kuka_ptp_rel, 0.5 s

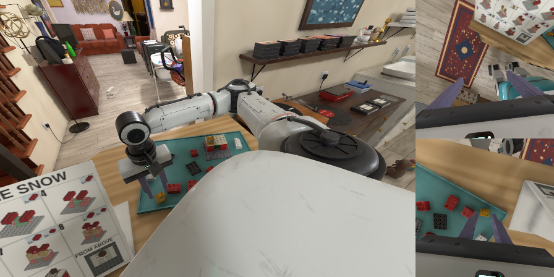R joints 77 55 -83 118 81 -90 -89, 394 -230 73, 0 -1 -100, 48 88 -1, 40. L joints -2 128 44 120 -37 99 -130, 269 259 382, 0 0 -100, 0 -100 0, 128. Torso joints 374. Base. Head -60 40. Camera 112 -74 533, 38 -66 -65, -87 -50 0

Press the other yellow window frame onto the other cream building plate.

R: PTP_REL {A1 -0.40, A2 -0.24, A3 -0.25, A4 -0.16, A5 -0.50, A6 0.38, A7 0.11}
